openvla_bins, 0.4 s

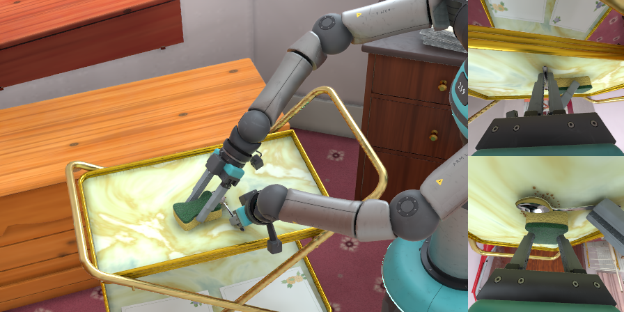R -84 117 1712, -56 79 25, 48 55 -68, 45. L 8 139 1695, -31 22 92, -86 36 -37, 7. Camera 1847, -3 -75 -66

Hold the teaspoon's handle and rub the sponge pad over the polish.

114 132 126 128 128 128 135 128 128 128 128 134 134 0
